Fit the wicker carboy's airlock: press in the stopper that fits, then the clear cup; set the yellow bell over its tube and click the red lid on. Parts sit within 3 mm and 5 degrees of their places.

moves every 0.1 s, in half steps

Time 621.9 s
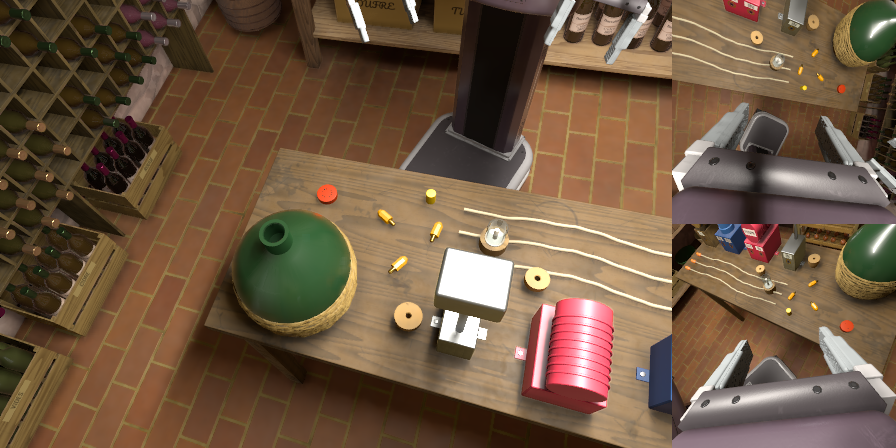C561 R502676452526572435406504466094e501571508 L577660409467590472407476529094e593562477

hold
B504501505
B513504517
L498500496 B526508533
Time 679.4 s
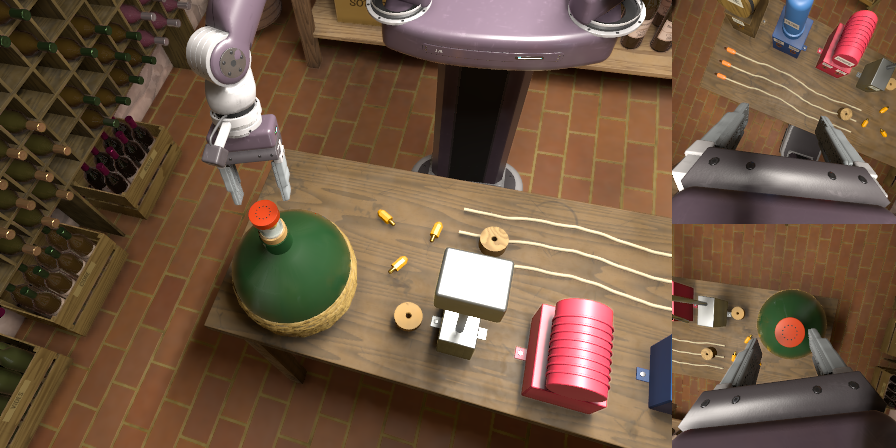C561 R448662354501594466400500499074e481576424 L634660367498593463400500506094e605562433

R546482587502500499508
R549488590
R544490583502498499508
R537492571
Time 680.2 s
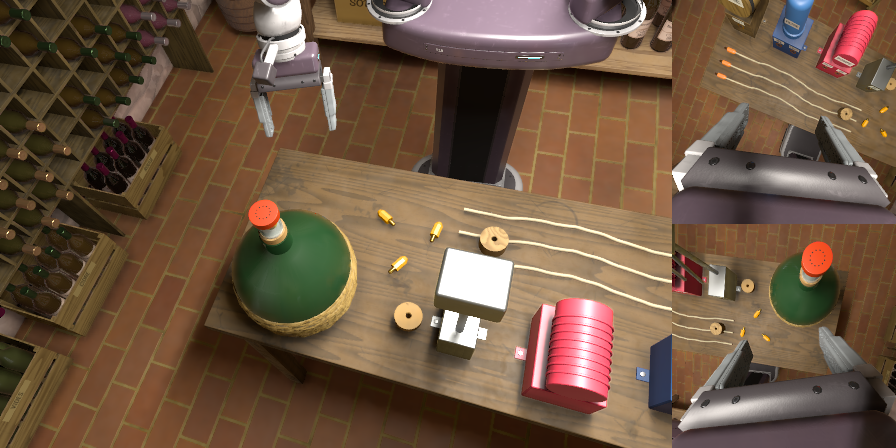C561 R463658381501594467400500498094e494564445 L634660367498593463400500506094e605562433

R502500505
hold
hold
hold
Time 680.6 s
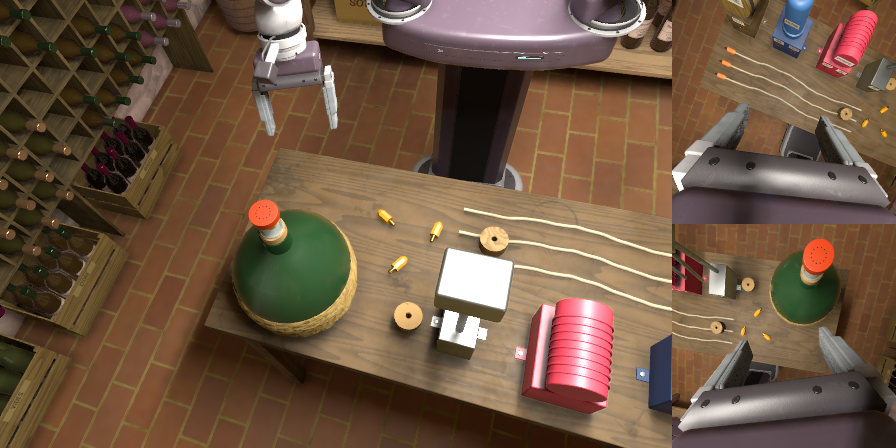C561 R463658382501594467400500498094e495564446 L634660367498593463400500506094e605562433

hold
hold
hold
hold
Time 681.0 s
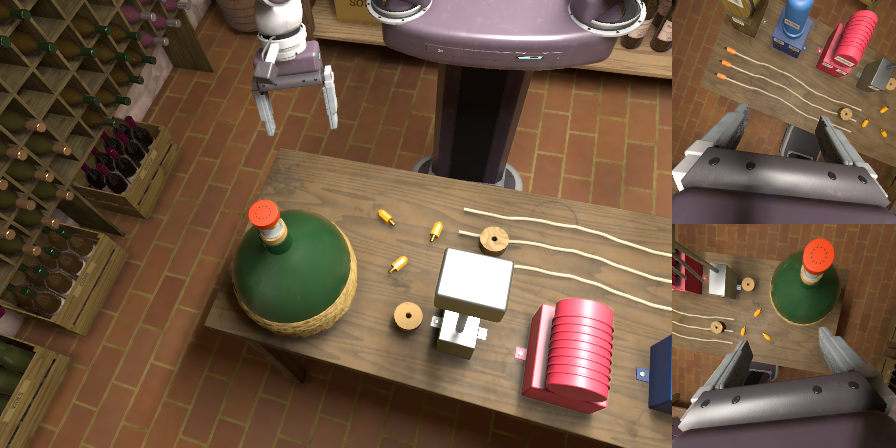C561 R463658382501594467400500498094e494564446 L634660367498593463400500506094e605562433

done
